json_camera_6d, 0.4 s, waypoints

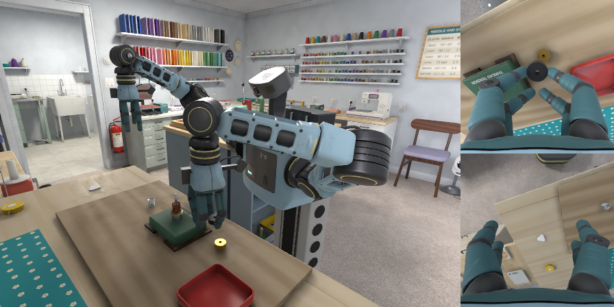R -344 -102 875, -1 95 31, 46 27 -84, 112, tips 19 -66 131, 19 66 131, -19 66 131, -19 -66 131. L -51 141 537, -2 95 31, 39 29 -87, 24, tips 18 20 130, 19 -20 131, -19 -10 128, -19 11 128. Base. Camera 384, 1 -95 -31
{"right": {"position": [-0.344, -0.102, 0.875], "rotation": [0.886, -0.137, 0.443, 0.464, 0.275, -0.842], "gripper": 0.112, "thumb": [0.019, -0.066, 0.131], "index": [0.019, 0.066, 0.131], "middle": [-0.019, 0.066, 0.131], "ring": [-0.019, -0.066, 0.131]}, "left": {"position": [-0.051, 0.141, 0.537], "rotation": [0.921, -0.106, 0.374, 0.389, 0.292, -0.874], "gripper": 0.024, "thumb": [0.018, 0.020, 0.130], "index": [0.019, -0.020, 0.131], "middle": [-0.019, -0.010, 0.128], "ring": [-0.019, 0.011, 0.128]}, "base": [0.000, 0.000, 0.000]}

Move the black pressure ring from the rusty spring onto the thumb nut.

{"right": {"position": [-0.344, -0.102, 0.875], "rotation": [0.886, -0.136, 0.444, 0.464, 0.275, -0.842], "gripper": 0.112, "thumb": [0.019, -0.066, 0.131], "index": [0.019, 0.066, 0.131], "middle": [-0.019, 0.066, 0.131], "ring": [-0.019, -0.066, 0.131]}, "left": {"position": [-0.040, 0.187, 0.545], "rotation": [0.922, -0.114, 0.371, 0.388, 0.289, -0.875], "gripper": 0.009, "thumb": [0.018, 0.013, 0.129], "index": [0.019, -0.008, 0.127], "middle": [-0.019, -0.010, 0.128], "ring": [-0.019, 0.010, 0.128]}, "base": [0.000, 0.000, 0.000]}
